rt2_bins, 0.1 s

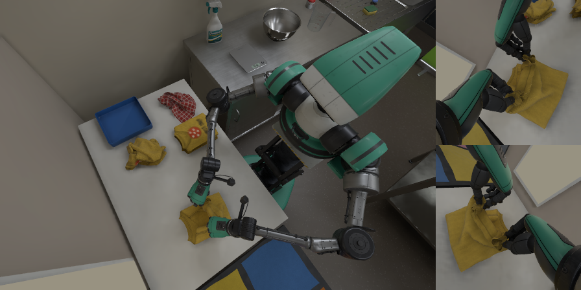R 573 -14 950, -1 0 -100, 86 50 -1, 0, tips 14 40 125, 22 53 126, 4 51 125, -13 47 122, -28 49 110. L 572 106 945, -2 0 -100, -75 66 1, 0, tips 15 -38 124, 21 -53 126, 4 -52 125, -13 -47 122, -28 -49 109. Base. Camera 658 155 1916, -28 -34 -90, -83 55 5

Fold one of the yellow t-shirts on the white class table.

0 136 127 121 128 128 128 255 128 128 128 128 128 128 128 128 128 128 128 128 128 128 128 136 127 120 129 128 129 255 128 128 128 128 128 128 128 128 128 128 128 128 128 128 128 128 128 128
